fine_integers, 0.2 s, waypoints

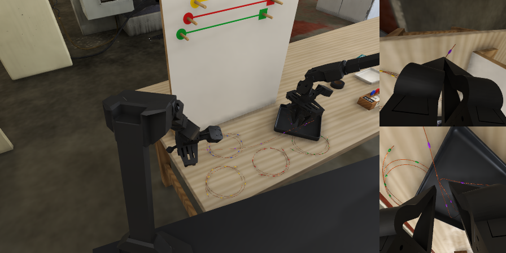R 425 -177 806, -3 2 -100, 99 11 -3, 22. L 417 288 822, 38 -2 -92, 92 -11 38, 0. Camera -156 424 1476, 71 -20 -67, -31 -95 -5
42542,-17671,80599,-20761,-23075,148,2200,41747,28828,82218,21145,18858,3997,0

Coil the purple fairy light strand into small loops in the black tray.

42536,-17503,80297,-21579,-22316,187,2200,41732,28850,82232,21131,18877,3990,0
